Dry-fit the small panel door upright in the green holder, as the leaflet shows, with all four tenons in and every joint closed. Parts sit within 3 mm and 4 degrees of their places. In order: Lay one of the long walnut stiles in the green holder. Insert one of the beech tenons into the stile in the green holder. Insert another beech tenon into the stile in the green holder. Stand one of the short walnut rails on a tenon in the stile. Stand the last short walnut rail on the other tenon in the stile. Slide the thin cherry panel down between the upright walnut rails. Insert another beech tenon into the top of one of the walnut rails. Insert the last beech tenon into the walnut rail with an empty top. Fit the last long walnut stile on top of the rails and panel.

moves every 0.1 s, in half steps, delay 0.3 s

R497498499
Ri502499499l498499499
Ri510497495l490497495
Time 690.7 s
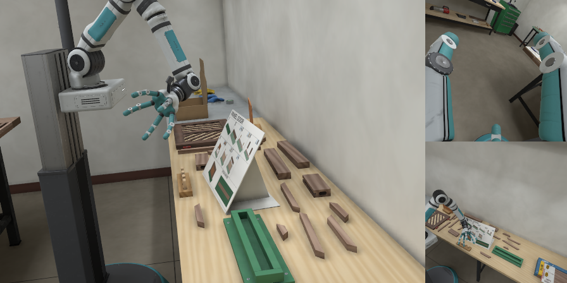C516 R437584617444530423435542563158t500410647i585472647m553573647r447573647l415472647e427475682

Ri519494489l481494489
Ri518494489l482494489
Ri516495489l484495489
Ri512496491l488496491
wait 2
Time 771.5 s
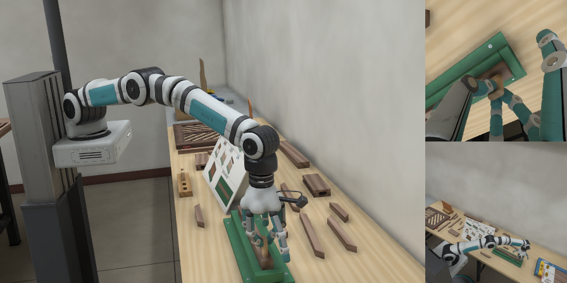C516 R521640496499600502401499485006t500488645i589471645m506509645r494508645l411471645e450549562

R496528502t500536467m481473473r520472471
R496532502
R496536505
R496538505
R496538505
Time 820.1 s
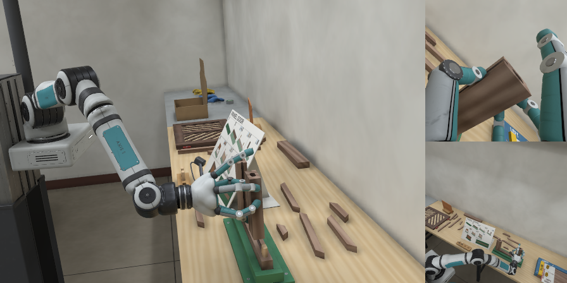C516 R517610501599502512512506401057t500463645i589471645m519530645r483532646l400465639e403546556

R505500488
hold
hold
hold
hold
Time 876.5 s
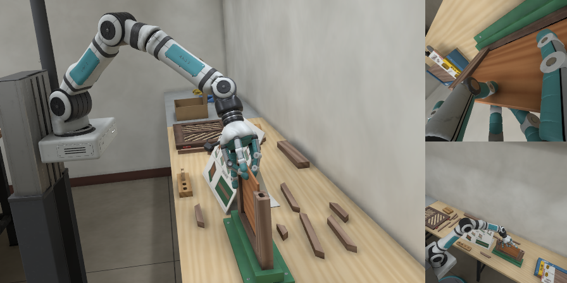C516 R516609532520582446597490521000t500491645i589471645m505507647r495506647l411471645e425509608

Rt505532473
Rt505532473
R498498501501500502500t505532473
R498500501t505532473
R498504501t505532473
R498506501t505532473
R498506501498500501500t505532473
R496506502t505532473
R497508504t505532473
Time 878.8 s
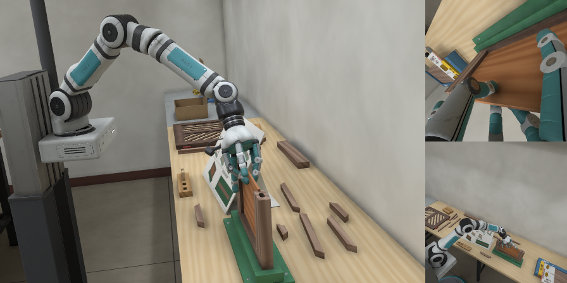C516 R516613532519582446597492521003t500490646i589471645m506508648r494507648l411471645e426511608

R490438549506500494500t500492500i509497495m504506499r496506499l491497495
R486444567508502493500t500488501i513496492m505509499r494510499l485495491
R481454583510502493500t500487502i515495491m507511500r493511500l482494489
R479466596511500492500t500488501i514496490m507510500r493511500l485495489
R475476600515498490500t500493501i511496491l490497492
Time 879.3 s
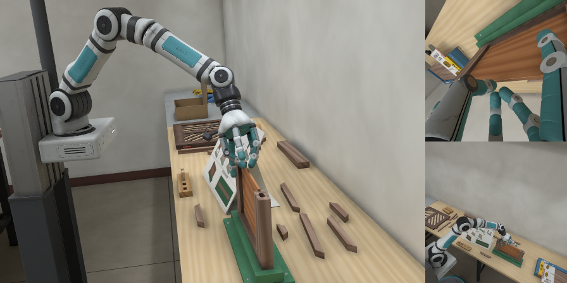C516 R515599540521583449597488520013t500484645i593470643m509511646r492510647l407470643e418501614

R471484602517498489500t500498500i507498494r497504500
R468492601516498487500i505498496l498499498
R468498601516498487500l497499498
R466502600517496486500l496499496
R463504600517496486500
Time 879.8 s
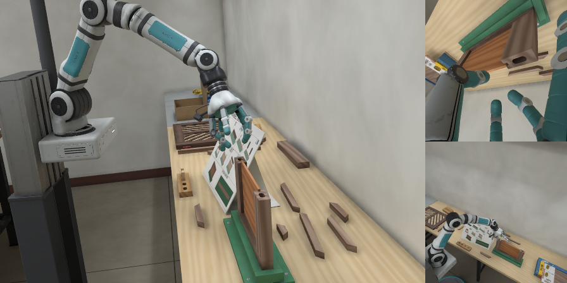C516 R509592566530586459595476519040t500471647i611464631m516522646r484522646l391465633e405490625

R461508596517496486500i501500499
R461514596518496488500
R458518595518498490500
R456522594517498493500
R455526593518496495500
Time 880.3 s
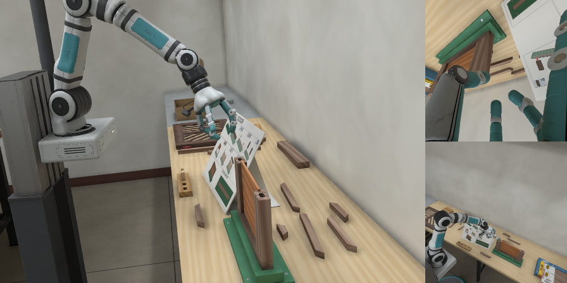C516 R500594594542586473591461517040t500472647i612464630m517523646r484523646l388464629e390484633

R455530590517496498500
R454532588516498500500
R454536586515498506500
R453540585514498513500
R452544583512498518500
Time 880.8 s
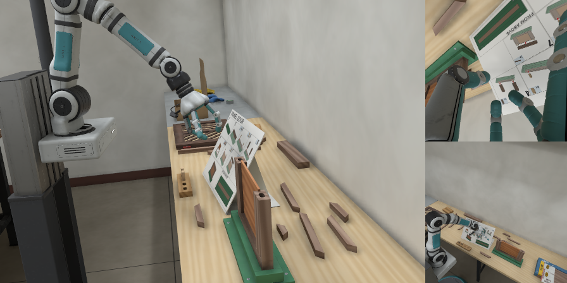C516 R489601620547587486588454512040t500472647i611464631m517523646r484523646l387464629e380481638

R452548580511496524500
R451550579509496525500
R452554576508498527500
R452558571506498528500
R455564568505496529500
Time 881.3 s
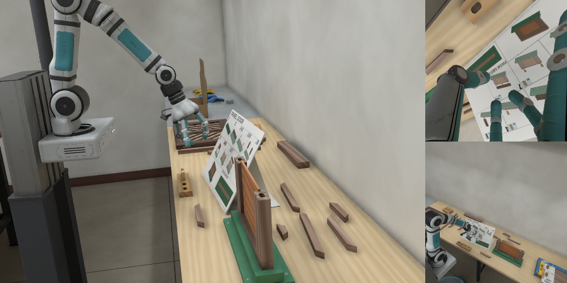C516 R475613643534594497594467510040t500472647i611464631m517523646r484523646l387464629e383482640

R458568561504496528500
R463566549502498524500
R471558539500500521500
R479542525500500513500
R486526512501498506500
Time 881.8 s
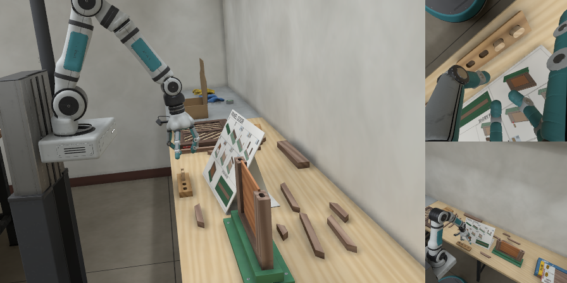C516 R463630662509600500599491511040t500472647i611464631m517523646r484523646l387464629e400487648

R493510504501498502500
R496500500501500502500
hold
R499498498
hold
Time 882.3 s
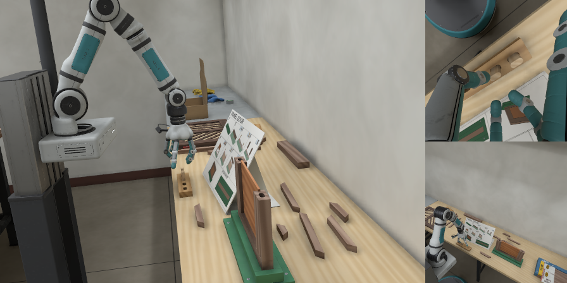C516 R459639667500600500599500512040t500472647i611464631m517523646r484523646l387464629e406490651

hold
R500498496
hold
hold
R498500496m500501500
R498506496t500504500m498498500r502497500
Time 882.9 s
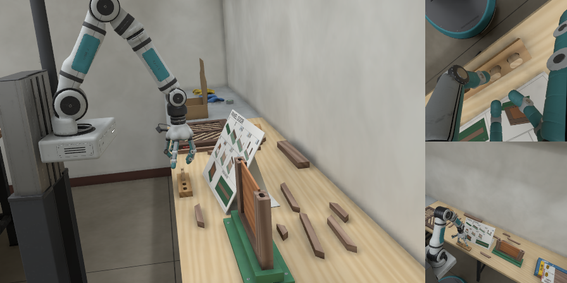C516 R459639667499600500599501512040t500472647i611464631m517523646r484523646l387464629e406490651

R496512497t500505500m498497500r503496500
R497522499t500505500
R497532499t500505500m498497500r503496500
R499536498t500505500m498497500r503496500
R496534497501500497500t500505500m497497500r503496500
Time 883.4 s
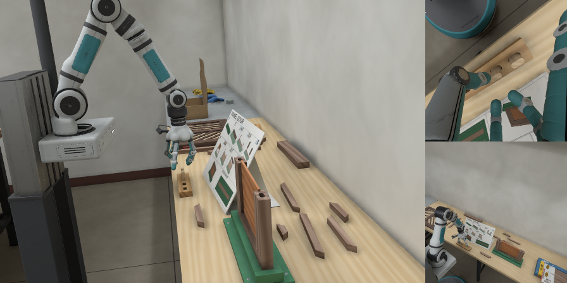C516 R459640667499600500599501511036t500475647i611464631m516522646r485521647l387464629e408491651

R496526497t500505500m497497500r503496500
R496518497t500505500m497496500r503496500
R499512498500500500500t500505500r503496500
R499508498t500505500m498496500r503496500
Rt500505500m497496500r503495500
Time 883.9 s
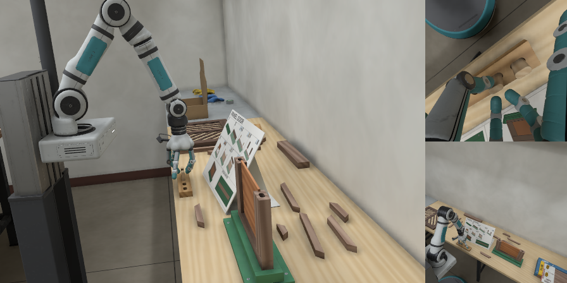C516 R458650667500600500599500512021t500483647i611464631m512517646r489515647l387464629e415496653

Rt500502500m497496500r501499500
Rt500502499m499499500r502498499
Rt500517489i500500499m492488492r510487490l503501503
Rt500531475i497501502m484478480r517476478l505501504
Rt500538464i495502505m480472471r521469469l506502505
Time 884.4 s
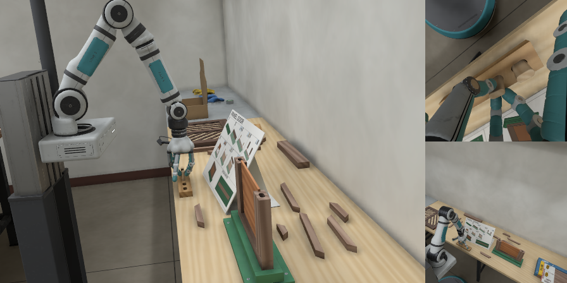C516 R459651667500600500599500512013t500487648i611464631m509513647r492512648l387464629e416497654

Ri495502504m482473473r519469470l506502505
Rt500536467i496501503m483473475r518469471l506502505
Ri496501503l506502505
R498492496i494502504l506502504
R499486494497500499500r517468470l506502504
